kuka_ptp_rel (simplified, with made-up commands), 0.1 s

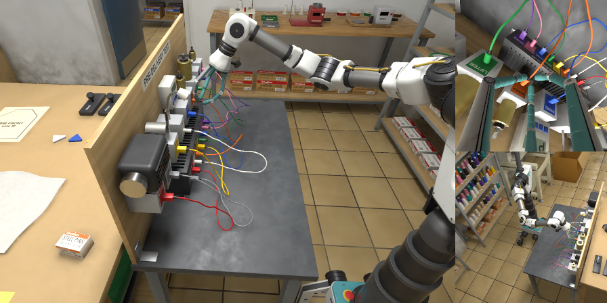R joints 55 53 -18 70 -122 91 78, 700 -493 209, 45 5 -89, -12 99 -1, 19, tips 0 -17 200, 14 8 200, -14 8 199. Torso joints 351. Base. Camera 554 445 740, 4 -77 -64, -100 -5 1

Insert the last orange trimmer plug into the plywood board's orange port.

PTP_REL {A1 -0.72, A2 1.18, A3 0.71, A4 1.82, A5 1.00, A6 0.63, A7 1.00}
GRIP(22.7)
SET_thumb({thumb_x 0.0, thumb_y -2.5, thumb_z -0.1})
SET_index({index_x 2.4, index_y 1.5, index_z 0.0})
SET_middle({middle_x -2.3, middle_y 1.5, middle_z 0.5})
